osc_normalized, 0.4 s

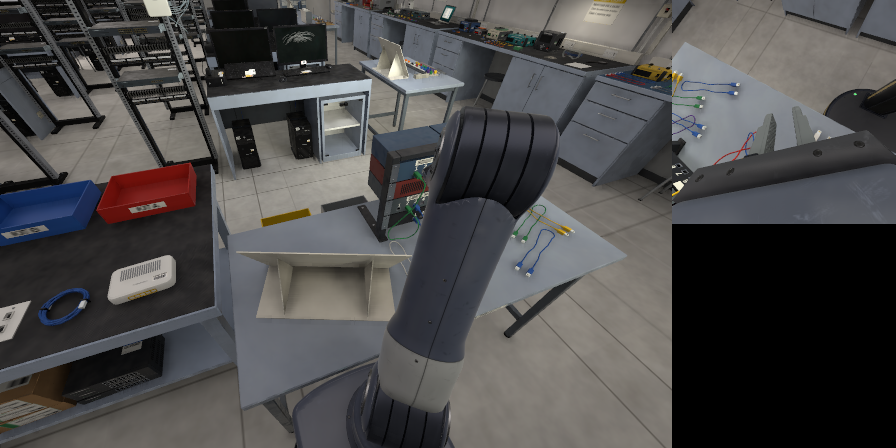R 295 -369 243, -45 -45 -77, -70 71 0, 26. Base. Head -20 45. Camera 17 125 753, 66 -24 -71, -34 -94 0

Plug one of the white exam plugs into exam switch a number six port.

[-0.020, 0.206, -0.318, -0.028, 0.032, -0.440, 0.52, 0.000, 0.000, 0.000, 0.000, 0.000]
